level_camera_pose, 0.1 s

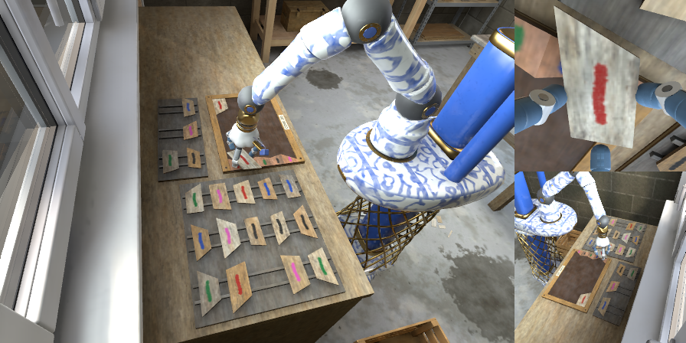R 13 729 699, -7 99 15, -97 -4 -23, 62, tips 0 -38 147, 34 20 147, -34 20 146. Base. Camera 781, 7 76 65, 100 -10 0
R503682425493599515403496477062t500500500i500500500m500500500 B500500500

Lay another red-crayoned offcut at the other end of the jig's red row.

R500683436491598517401491505047t500502500i497496499m500499501
